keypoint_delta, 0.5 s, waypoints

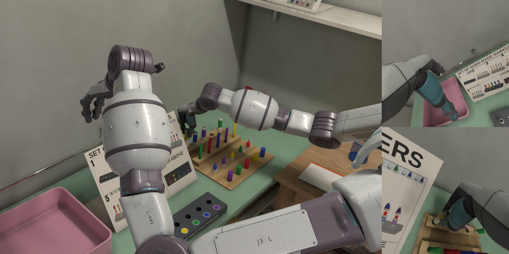R 34 923 1405, 0 100 0, -57 0 82, 5, tips 21 37 153, 24 72 155, 9 54 84. L -192 585 908, 0 100 0, 77 0 -64, 119, tips 22 14 152, 30 -130 154, 6 -130 154. Base. Camera 1050, 3 54 84, 100 -6 0

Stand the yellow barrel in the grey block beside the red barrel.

R500496500497500504503500495t502510497i502489497m500501495 L500500500 B500500500
